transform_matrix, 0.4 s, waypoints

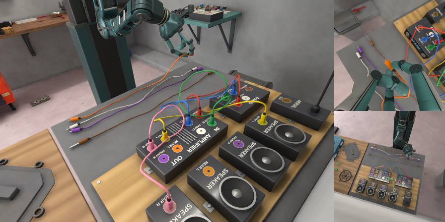R 334 160 153, 36 39 -84, 48 -85 -19, 21, tips 0 30 106, 12 7 151, -11 6 151. Base. Camera 851 -366 436, -63 48 -61, 65 76 -8
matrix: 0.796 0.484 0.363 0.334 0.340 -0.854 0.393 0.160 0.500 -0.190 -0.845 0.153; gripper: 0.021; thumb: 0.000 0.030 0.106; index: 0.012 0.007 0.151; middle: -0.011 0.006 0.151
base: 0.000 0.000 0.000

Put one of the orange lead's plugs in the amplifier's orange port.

matrix: 0.578 0.489 0.654 0.453 0.528 -0.834 0.157 0.057 0.622 0.255 -0.740 0.186; gripper: 0.006; thumb: 0.000 0.030 0.107; index: -0.002 0.000 0.143; middle: 0.003 -0.001 0.143
